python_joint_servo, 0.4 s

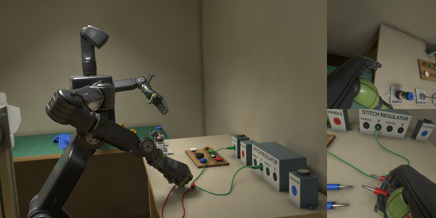R joints 84 122 -123 125 -128 14 -120, 268 -445 12, 22 40 -89, 87 -48 0, 1, tips 18 35 106, 19 57 107, 6 44 63, -10 42 56, -22 41 51. L joints 52 81 -48 87 126 -71 31, 443 365 194, -24 -83 -51, -88 -3 47, 96, tips 15 12 123, 21 -106 124, 4 -106 125, -13 -107 122, -28 -104 102. Torso joints 431. Base. Camera -143 -1599 471, 30 94 -14, 95 -31 -5
right.servo_j([1.475, 2.135, -2.154, 2.173, -2.231, 0.239, -2.090])
right.gripper.move(0.001)
right.move_thumb(0.018, 0.035, 0.106)
right.move_index(0.019, 0.057, 0.107)
right.move_middle(0.006, 0.044, 0.063)
right.move_ring(-0.010, 0.042, 0.056)
right.move_little(-0.022, 0.041, 0.051)
left.servo_j([0.912, 1.421, -0.839, 1.523, 2.191, -1.231, 0.545])
left.gripper.move(0.096)
left.move_thumb(0.015, 0.012, 0.123)
left.move_index(0.021, -0.106, 0.124)
left.move_middle(0.004, -0.106, 0.125)
left.move_ring(-0.013, -0.107, 0.122)
left.move_little(-0.028, -0.104, 0.102)
torso.move(0.431)
base.move(0.000, 0.000, 0.000)

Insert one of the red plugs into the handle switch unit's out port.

right.servo_j([1.696, 2.112, -2.083, 2.353, -2.362, 0.700, -1.723])
right.gripper.move(0.000)
right.move_thumb(0.020, 0.049, 0.098)
right.move_index(0.021, 0.043, 0.099)
right.move_middle(0.006, 0.045, 0.062)
right.move_ring(-0.010, 0.043, 0.055)
right.move_little(-0.021, 0.041, 0.051)
left.servo_j([0.912, 1.419, -0.839, 1.522, 2.190, -1.232, 0.546])
